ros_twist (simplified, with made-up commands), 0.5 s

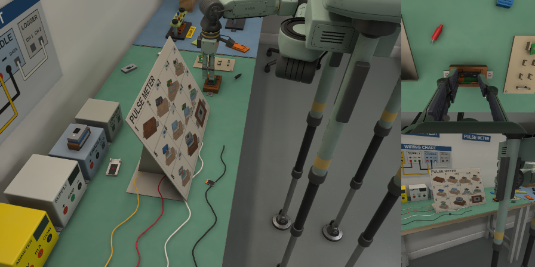R 517 -198 825, 0 0 -100, 0 -100 0, 43. Base. Camera 330 922 1550, 14 -72 -68, -98 -20 1

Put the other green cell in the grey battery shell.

twist: {linear: {x: 0.000, y: -0.002, z: -0.030}, angular: {x: 0.00, y: 0.00, z: -0.02}}
gripper: {position: 0.034}
cmd_vel: {linear: {x: 0.000, y: 0.000}, angular: {z: 0.000}}
